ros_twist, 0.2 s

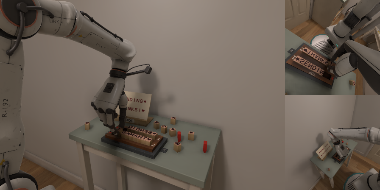R 440 155 882, 16 6 -99, -92 -34 -17, 7, tips 22 46 176, 22 85 178, 10 64 89, -15 61 79, -31 59 72. Base. Camera 115 -397 1238, 60 73 -33, 77 -64 -3

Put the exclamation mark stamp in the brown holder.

twist: {linear: {x: -0.001, y: -0.002, z: -0.016}, angular: {x: -0.06, y: 0.18, z: 0.00}}
gripper: {position: 0.000}
thumb: {thumb_x: 0.000, thumb_y: 0.000, thumb_z: 0.000}
index: {index_x: 0.000, index_y: 0.000, index_z: 0.000}
middle: {middle_x: 0.000, middle_y: 0.000, middle_z: 0.000}
ring: {ring_x: 0.000, ring_y: 0.000, ring_z: 0.000}
little: {little_x: 0.000, little_y: 0.000, little_z: 0.000}
cmd_vel: {linear: {x: 0.000, y: 0.000}, angular: {z: 0.00}}
